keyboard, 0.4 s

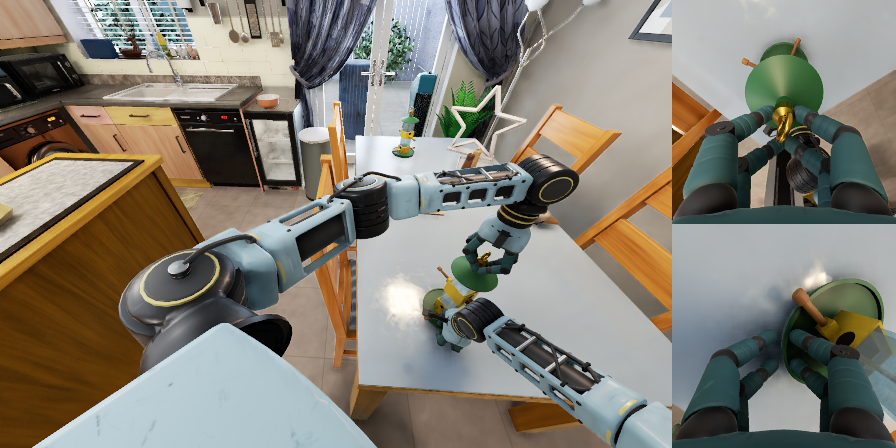R 317 667 258, 11 96 27, 37 -29 88, 12, tips 19 -14 131, 19 14 131, -19 14 131, -19 -14 131. L 334 425 313, -5 100 -6, 74 0 -67, 15, tips 19 16 130, 19 -16 131, -19 -5 127, -19 6 127. Base. Head 49 43. Camera 688, 0 69 73, 100 0 0

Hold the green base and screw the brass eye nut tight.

R> x1 L> a4 w14 e49 x15
